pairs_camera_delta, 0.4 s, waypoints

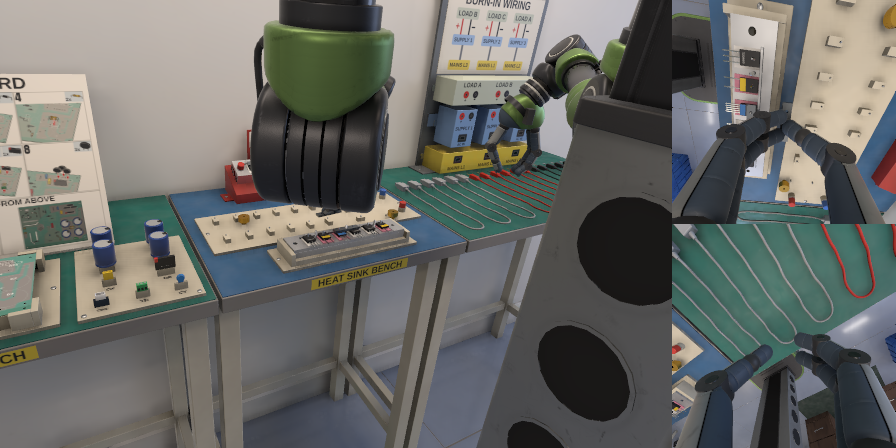R 379 -126 967, -7 90 43, 100 7 2, 24, tips 0 -21 146, 12 20 147, -12 20 147. L -12 -36 820, -7 90 44, -53 -41 75, 0, tips 0 7 145, 12 -5 147, -12 -6 146. Base. Camera 392, 7 -90 -43

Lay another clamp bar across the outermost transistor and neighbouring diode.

R: position x=+0 y=+0 z=+0 rotation rx=+0.0 ry=+0.0 rz=-0.1 grip=+1 thumb thumb_x=+0 thumb_y=-1 thumb_z=+0 index index_x=+0 index_y=+0 index_z=+0 middle middle_x=+0 middle_y=+0 middle_z=+0 | L: position x=-20 y=+21 z=-54 rotation rx=-0.1 ry=-1.3 rz=-0.6 thumb thumb_x=+0 thumb_y=-4 thumb_z=-2 index index_x=+0 index_y=+5 index_z=-2 middle middle_x=+0 middle_y=+3 middle_z=-1 | base forward=+0 left=+0 turn_left=+0.0
